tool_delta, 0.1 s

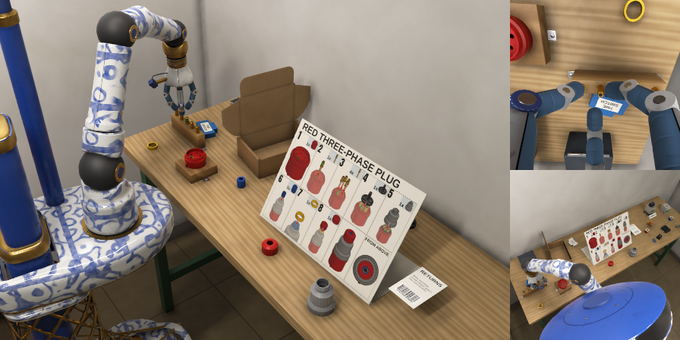R -248 972 1655, 0 100 -1, -14 1 99, 26, tips 0 -22 147, 18 10 146, -18 10 146. Base. Camera 1980, -1 59 80, 100 2 0

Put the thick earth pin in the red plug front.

R496537510499499504501t500500500i500500500m500500500 B500500500
